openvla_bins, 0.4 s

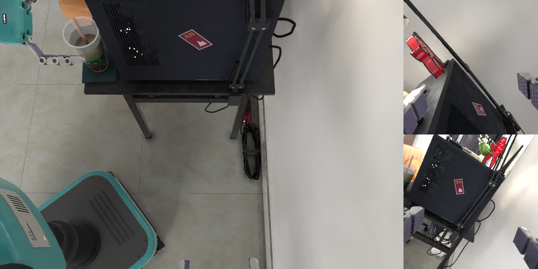R 29 225 630, -2 -93 36, 95 -13 -29, 116. L -229 -212 676, 100 4 6, -4 99 13, 116. Camera 1764, 0 -30 -95

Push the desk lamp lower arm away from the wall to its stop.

133 115 132 126 126 129 167 123 136 120 128 128 128 255
